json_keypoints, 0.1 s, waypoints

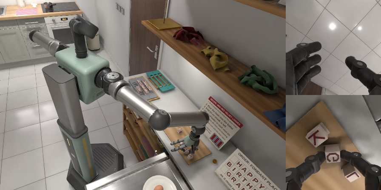R 263 -701 66, -3 5 -100, -56 83 6, 20, tips 0 -21 144, 23 98 133, 0 17 146, -23 102 130. L 250 699 -4, -1 0 -100, -19 98 1, 40, tips 0 29 145, 23 -28 147, 0 -28 147, -23 -28 147. Base. Camera -474 -857 1104, 60 45 -66, 64 -76 6
{"right": {"points": [266.5, -707.4, 185.5, 274.4, -718.2, 64.5, 251.7, -684.8, 66.8], "thumb": [0.0, -20.9, 144.3], "index": [23.0, 98.2, 133.0], "middle": [0.0, 17.2, 146.0], "ring": [-23.0, 101.9, 129.7]}, "left": {"points": [251.2, 698.1, 115.5, 244.4, 727.9, -4.3, 255.7, 669.1, -4.7], "thumb": [0.0, 29.5, 144.8], "index": [23.0, -28.1, 146.6], "middle": [0.0, -28.1, 146.6], "ring": [-23.0, -28.1, 146.6]}, "base": [0.0, 0.0, 0.000]}

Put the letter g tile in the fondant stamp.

{"right": {"points": [265.5, -707.6, 186.0, 268.8, -711.7, 65.6, 255.7, -692.1, 66.8], "thumb": [0.0, -4.1, 136.8], "index": [23.0, 97.1, 133.2], "middle": [0.0, -8.1, 132.5], "ring": [-23.0, 96.5, 134.5]}, "left": {"points": [250.6, 699.3, 115.1, 244.9, 728.7, -4.9, 255.8, 669.7, -4.9], "thumb": [0.0, 29.3, 145.3], "index": [23.0, -27.4, 147.0], "middle": [0.0, -27.4, 147.0], "ring": [-23.0, -27.4, 147.0]}, "base": [0.4, 0.0, 0.000]}
